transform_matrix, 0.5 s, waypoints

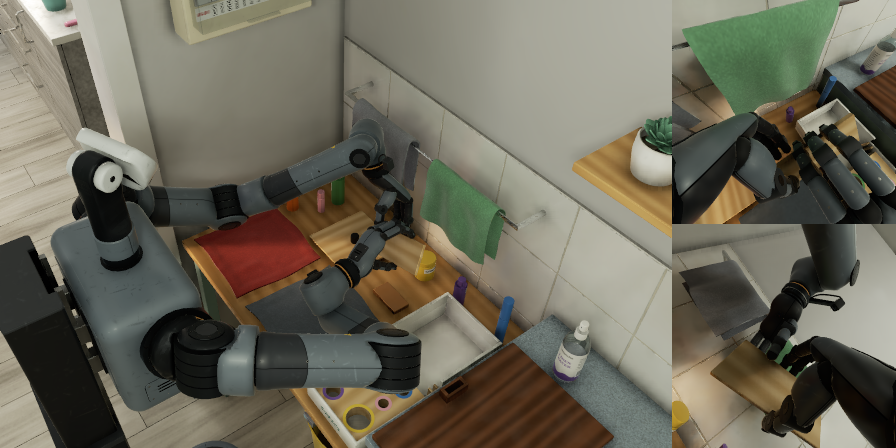R 614 -40 249, 86 -11 -49, 50 32 80, 65, tips 17 3 124, 27 85 125, 6 85 125, -16 85 121. L 630 7 253, -48 -37 -79, -88 15 46, 34, tips 17 -22 123, 26 -72 125, 6 -72 124, -15 -72 121. Base. Camera -88 -843 1354, 40 59 -70, 83 -56 0
right matrix: -0.064 0.503 0.862 0.614 0.942 0.316 -0.114 -0.040 -0.330 0.805 -0.494 0.249; gripper: 0.065; thumb: 0.017 0.003 0.124; index: 0.027 0.085 0.125; middle: 0.006 0.085 0.125; ring: -0.016 0.085 0.121
left matrix: 0.049 -0.876 -0.480 0.630 -0.914 0.154 -0.374 0.007 0.402 0.458 -0.793 0.253; gripper: 0.034; thumb: 0.017 -0.022 0.123; index: 0.026 -0.072 0.125; middle: 0.006 -0.072 0.124; ring: -0.015 -0.072 0.121
base: 0.000 0.000 0.000

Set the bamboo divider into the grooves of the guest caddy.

right gripper: 0.050; thumb: 0.018 0.017 0.124; index: 0.026 0.077 0.125; middle: 0.006 0.080 0.124; ring: -0.016 0.083 0.121
left matrix: 0.049 -0.876 -0.480 0.630 -0.914 0.154 -0.375 0.008 0.402 0.458 -0.793 0.254; gripper: 0.018; thumb: 0.017 -0.029 0.123; index: 0.025 -0.062 0.125; middle: 0.006 -0.062 0.124; ring: -0.014 -0.062 0.121
base: 0.000 0.000 0.001
